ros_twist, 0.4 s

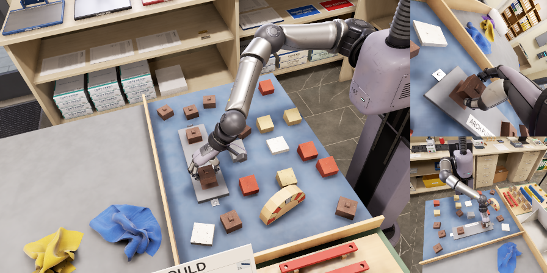R 627 40 60, 0 0 -100, 100 0 0, 43, tips 13 11 104, 20 66 105, 6 66 105, -9 36 47. Base. Camera 699 637 868, -10 -68 -73, -96 25 -10

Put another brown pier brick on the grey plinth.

twist: {linear: {x: -0.005, y: -0.002, z: -0.025}, angular: {x: 0.00, y: 0.00, z: 0.01}}
gripper: {position: 0.028}
thumb: {thumb_x: 0.000, thumb_y: 0.000, thumb_z: 0.000}
index: {index_x: 0.000, index_y: 0.000, index_z: 0.000}
middle: {middle_x: 0.000, middle_y: 0.000, middle_z: 0.000}
ring: {ring_x: 0.000, ring_y: 0.000, ring_z: 0.000}
cmd_vel: {linear: {x: 0.000, y: 0.000}, angular: {z: 0.000}}
